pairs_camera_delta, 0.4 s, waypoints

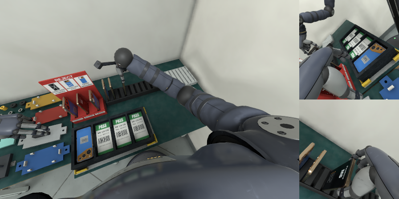R -163 -138 644, -6 54 84, -34 -80 48, 48, tips 15 4 125, 16 91 126, 6 44 66, -10 41 58, -21 40 53. L -475 143 455, 17 46 87, -97 24 6, 90, tips 15 6 124, 24 -100 125, 6 -99 125, -10 -40 66, -22 -39 60. Base. Camera 675, 0 -52 -85

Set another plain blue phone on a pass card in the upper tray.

R: position x=+21 y=+34 z=-68 rotation rx=+0.1 ry=-0.9 rz=-2.3 grip=-15 thumb thumb_x=+1 thumb_y=+22 thumb_z=-1 index index_x=+1 index_y=-22 index_z=-1 middle middle_x=+0 middle_y=+1 middle_z=-3 ring ring_x=-1 ring_y=+1 ring_z=-2 little little_x=+0 little_y=+1 little_z=-2 | L: position x=+0 y=+0 z=+0 thumb thumb_x=+0 thumb_y=+0 thumb_z=+0 index index_x=+0 index_y=+0 index_z=+0 middle middle_x=+0 middle_y=+0 middle_z=+0 ring ring_x=+0 ring_y=+0 ring_z=+0 little little_x=+0 little_y=+0 little_z=+0 | base forward=+0 left=+0 turn_left=+0.0
